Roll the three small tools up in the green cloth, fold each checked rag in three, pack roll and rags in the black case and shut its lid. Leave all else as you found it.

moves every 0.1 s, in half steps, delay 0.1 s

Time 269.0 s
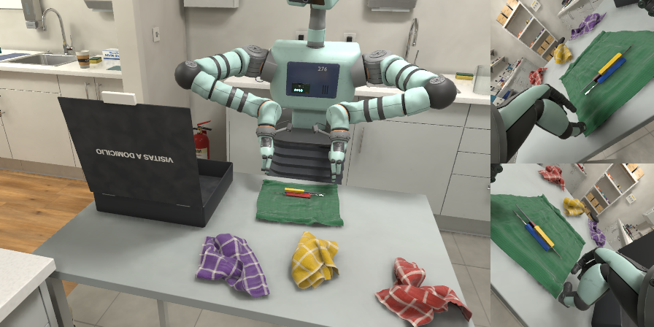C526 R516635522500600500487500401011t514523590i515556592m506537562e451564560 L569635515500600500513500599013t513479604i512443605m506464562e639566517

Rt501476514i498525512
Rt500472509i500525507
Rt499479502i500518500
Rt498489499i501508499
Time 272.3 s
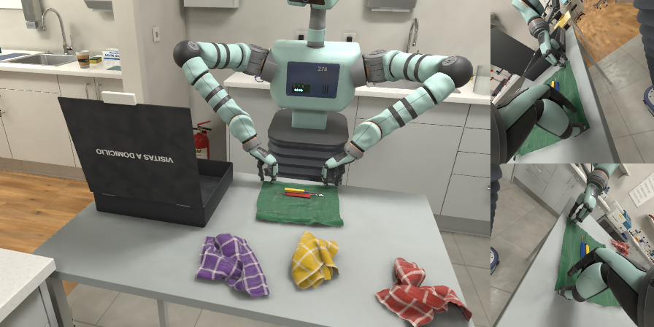C526 R517642523500600500585500447013t513521605i513557606m505537563e450549562 L569643517500600500599500514013t513479604i512443605m506464562e649553521

Lt500499500
Lt500495499i501504499m500500499
Lt500491498i501508498m500500497
Lt500491498i501508498
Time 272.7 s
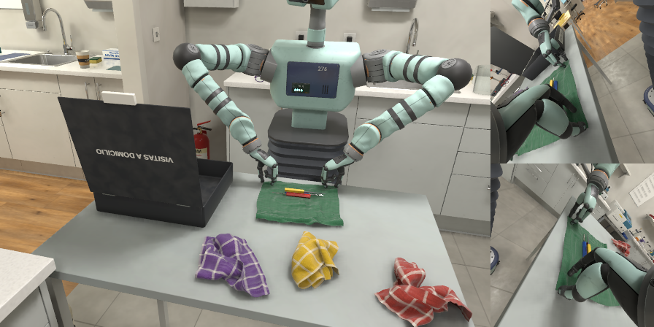C526 R517643523500600500585500447013t513521605i513557606m505537563e450550562 L569644517500600500599500514009t513476604i513445604m506464562e649553521

R500498504 Lm500500497
Lt500499500i500501500m500500497
Lt500502501i500498501
R502498502t500504500i500496500 Lt500502501i500499501m500500498
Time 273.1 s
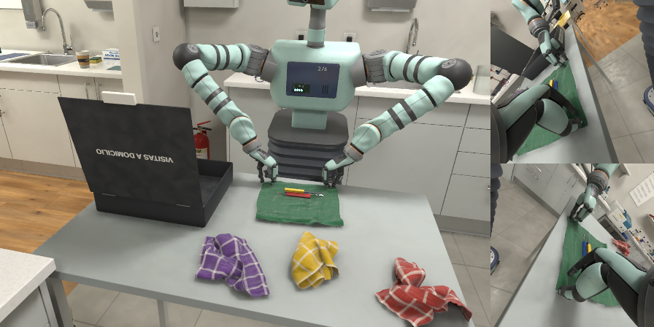C526 R517643523500600500585500447013t513521605i513557606m505537563e450550562 L569644517500600500599500514000t513470603i514450603m506464557e649553521

R504498500t500507500i500494500 L500498502t500496499i500504499m500499498
R504498500i500494500 L496500502t501490497i501510497
R504498500t500506500i501493500 Lt501490497m500500498
R504498498t500506500i501493500 L496498502t501493498i501506498m500500498
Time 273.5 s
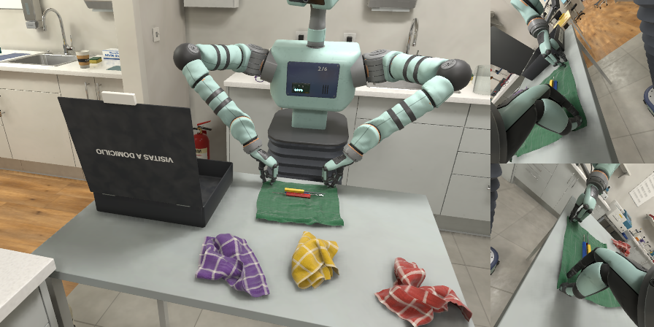C526 R517643523500600500585500447003t513528605i513551606m505537563e451550561 L568644517500600500599500514000t514465602i514456602m506463555e648554521

R506498498t500505500i501493500 L494496502t501494498i501505498
R506500500t500506500i501492499 L494496502m500499498
R504500500t500506500i501492498 L494498502i501506498
R504498500t500507500i501493498 L496498502
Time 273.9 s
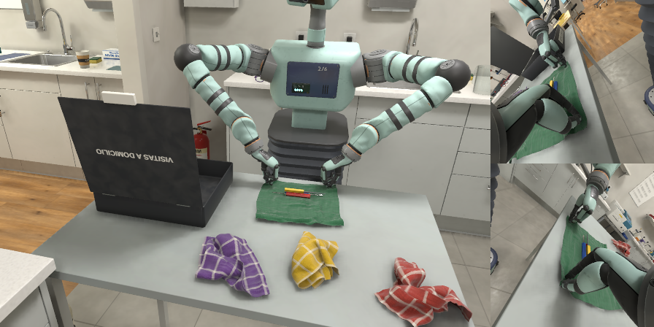C526 R518643522500600500585500447000t513532606i514545606m505537563e451550561 L567644517500600500599500514000t514464602i514456602m506462553e647554520

Rt500506498 Lt500494498
R502500500t501513495i502488496m500500498 Lt500493498i501506498
Rt501520493i503482492m500500497
Rt502522492i504481491 Li501507498
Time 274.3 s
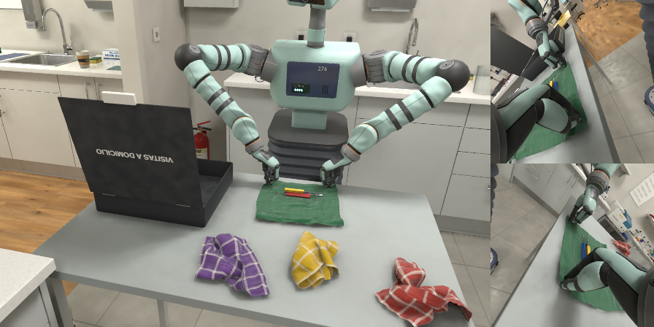C526 R519643522500600500585500447000t513532606i514543605m505537561e452550560 L567644517500600500599500514000t513464602i514456603m506462553e647554520

Rm500500497 Lt501492497
Li501508497
Rm500500497
R500498502502500500500 L500496500
R500496502m500500497 L500492500502500498500
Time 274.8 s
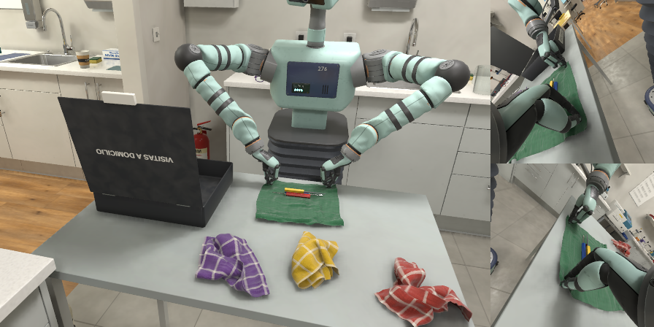C526 R519643522500600501585501447000t513533606i514544606m505537557e452549560 L567644517500600500599500514000t513464602i514456603m506462552e647554520

R502494502504500498500 L500490502504500498500
R502492502506500498500m500500498 L498490502506500498500
R504490502508500498500m500500498 L498488500508500498500i502508497
R502488500510500499500m500501498 L500484498510500499500
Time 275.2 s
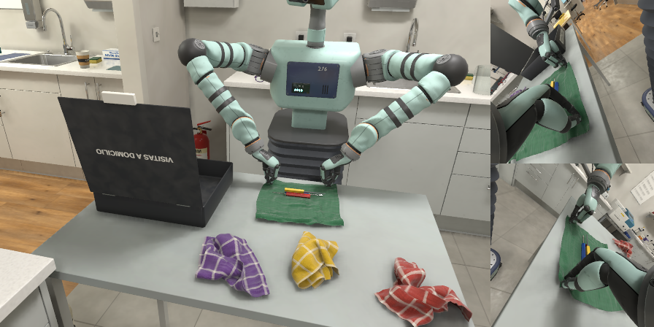C526 R519642522501600506585502447000t513533606i514543606m505537554e458543557 L566642517501600505599498514000t513464602i514456603m506462552e642548519

R500486494508500498500e578440467 L498486500512502499500t499501502i499499502m499501510
R498486494510500499500e561458478 L498486494510500499500
R498488498512500497500 L497484488508498496500t500499502i499501501e420444505
R498490498512500499500e539482486 L496484492508500496500t500499500e435458508
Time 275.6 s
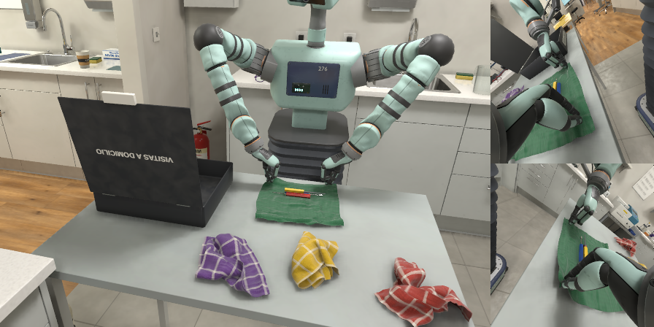C526 R519640521503599513585505447000t513533606i514543606m505538553e471532551 L566639515502599513599496514000t512466605i514455606m505463562e627534520

R498492498508500498500 L500488496508500496500t501492497i501509497m500500499e449472507
Lt502486494i503515494m501500497e474490502
hold
Lt501496499i501505499m500500497
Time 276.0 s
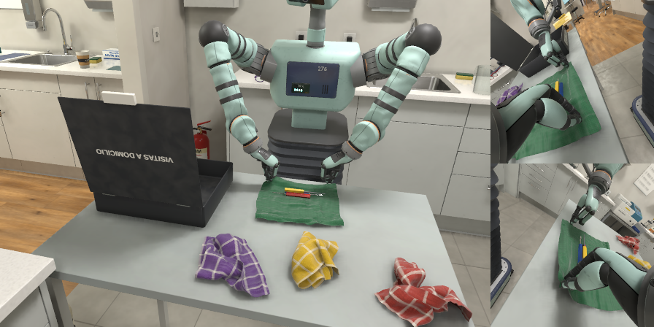C526 R518639520504598517585506448000t513533606i514544606m505538553e474531551 L566638514503599517599494514000t512464604i515457605m505463560e621530521

Lt501498499i500503499m500500497
R500496502 L500496502
hold
Lt500497499i500500499
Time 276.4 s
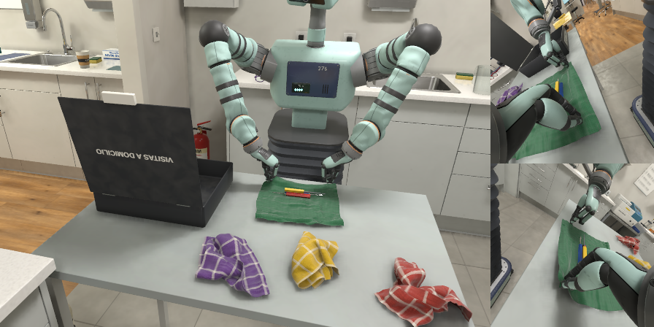C526 R518639520504598517585506448000t513533606i514544606m505538553e474531551 L566638514503599517599494514000t512467605i515458605m505463557e621530521

L502500504498500500500t500504500i499492501m500500502
L502500506496500502500t500512500i498484501m500500505
L504500508494500502500t500514499i498481501
L503502510492500502500t500510500m500500503
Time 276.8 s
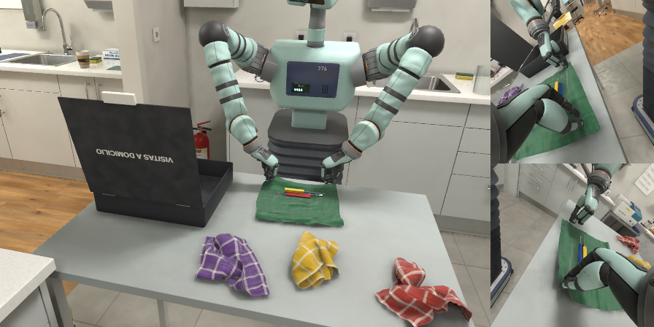C526 R518639520504598517585506448000t513533606i514544606m505538553e474531551 L566638515503599514599495514009t512476604i513446606m505463561e625532520

L503502510490500503500i499494499
L503502510488500503500
L503504512488500503500
L503504510488500503500
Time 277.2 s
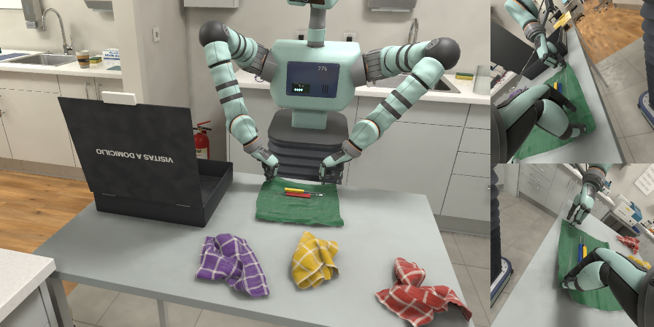C526 R518639520504598517585506448000t513533606i514544606m505538553e474531551 L567639516501600506599498515017t512481605i512440606m505463562e639542520

L504504508490502501500
L504504506492500502500
L500506506t500499500
L500508506
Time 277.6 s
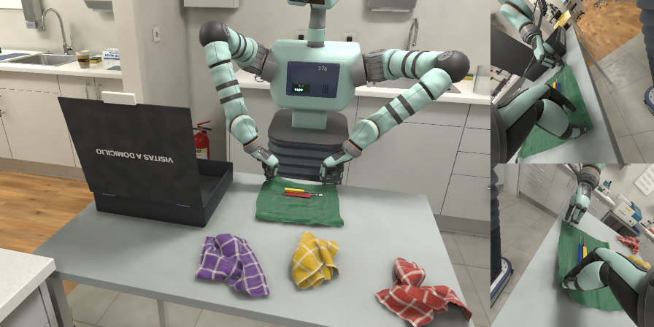C526 R518639520504598517585506448000t513533606i514544606m505538553e474531551 L567641517500600500599500515016t512481605i512440606m505463562e646549520

L500508504
L500508504
L500506504
L500504504
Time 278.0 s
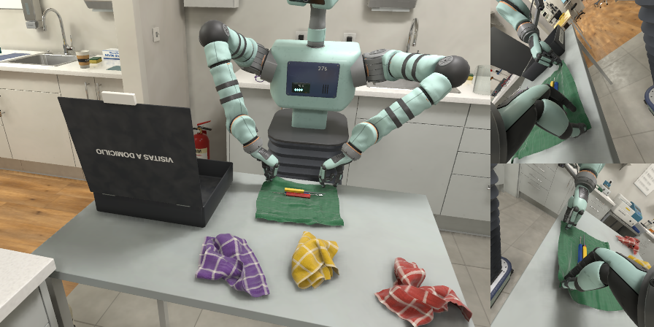C526 R518639520504598517585506448000t513533606i514544606m505538553e474531551 L567643518500600500599500515016t512480605i512440606m505463562e646551520

hold
L502502502
Lt501500500i501501500
hold
Li501502500
hold
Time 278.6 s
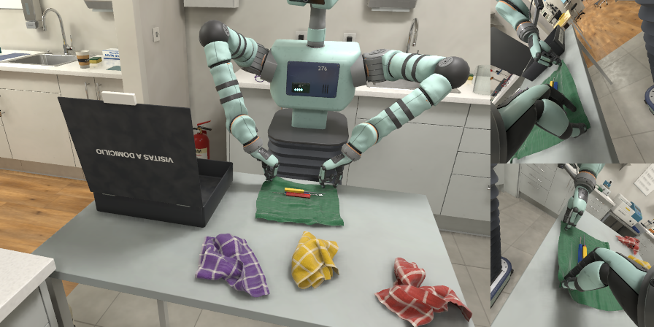C526 R518639520504598517585506448000t513533606i514544606m505538553e474531551 L567643518500600500599500514016t513480605i513441605m505463562e646552520

L500502504t500495500i500506500
L498500504
L496500502t500495500i500506500
L496500500t500495500i500507500
L496500502t500495500i500507500
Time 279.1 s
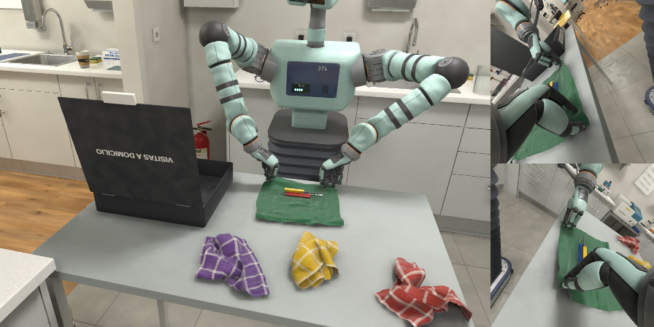C526 R518639520504598517585506448000t513533606i514544606m505538553e474531551 L566643518500600500599500514008t513475605i513446606m505463562e645552520

L496502502t500495500i501507500
L496502500t500495500i501508499
L496502502t500495500i501508499
L496502502t500495500i501508499
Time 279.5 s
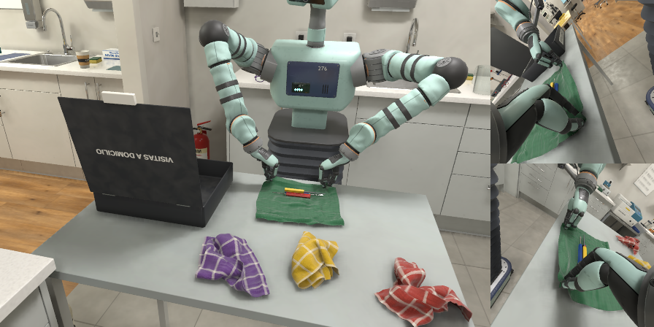C526 R518639520504598517585506448000t513533606i514544606m505538553e474531551 L565643517500600500599500514000t513470605i513453606m505463562e644552519

Lt500495500i501507498
L498500502t500494500i501506498
Lt500495498i501505498
Lt501488496i502511496m500500499
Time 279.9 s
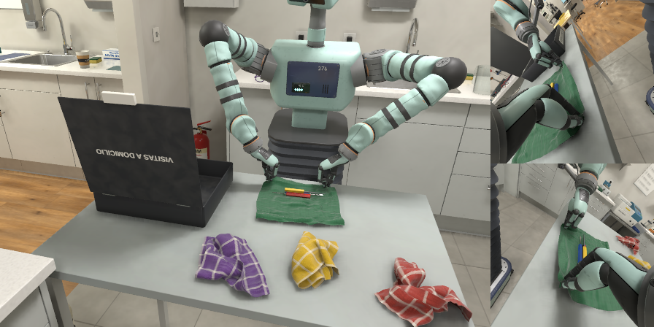C526 R518639520504598517585506448000t513533606i514544606m505538553e474531551 L565643517500600500599500514000t512468606i514456606m505463562e643552519

Lt502483493i503517493m500500497
Lt502481493i503518493
Lm500500497
Lm500500497
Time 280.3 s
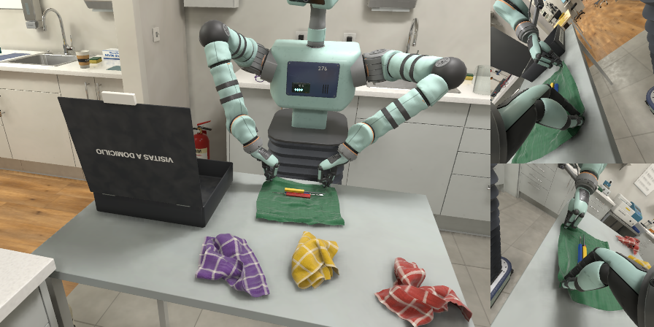C526 R518639520504598517585506448000t513533606i514544606m505538553e474531551 L564643517500600500599500514000t513468606i514458605m506463559e643552519

hold
L500500502502500500500m500500497
L500496500504500500500
L500492500506502498500m500500498
